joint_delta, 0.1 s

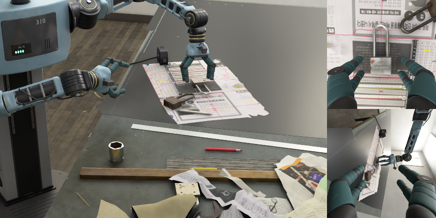R joints 58 13 -64 91 114 -52 -56, 390 189 137, -30 92 -26, -8 24 97, 72, tips 19 -44 131, 19 44 131, -19 44 131, -19 -44 131. L joints 60 111 -71 102 -74 65 -120, 361 550 35, 24 -9 -97, -34 -94 0, 80, tips 19 49 131, 19 -47 131, -19 -48 131, -19 48 131. Torso joints 573. Camera 1807 -663 889, -71 52 -47, 58 81 2

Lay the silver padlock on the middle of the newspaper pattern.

R500501500501500500500501t500500500i500501500m500501500r500499500 L514531548529515556516501t500500500i500499500m500500500r500501500
